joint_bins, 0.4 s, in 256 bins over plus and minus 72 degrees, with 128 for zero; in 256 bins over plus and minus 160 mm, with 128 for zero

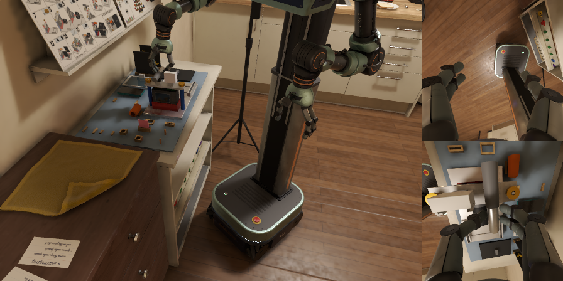R joints -23 45 120 34 -84 74, 339 -390 191, 12 -8 -99, 60 -79 14, 20, tips 0 -18 145, 12 19 146, -12 19 147. L joints -28 8 139 7 -110 96, 252 252 222, 0 0 -100, 0 -100 0, 100, tips 0 60 146, 12 -58 147, -12 -58 147. Torso joints 900. Base. Camera 973 662 789, -52 -58 -63, -76 65 2

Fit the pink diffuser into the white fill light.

134 134 133 136 120 126 31 128 129 129 128 124 129 128 124 128 128 128 128 128 128 128 203 128 128 128 128 128 128 128 128 128 128 128 128 128
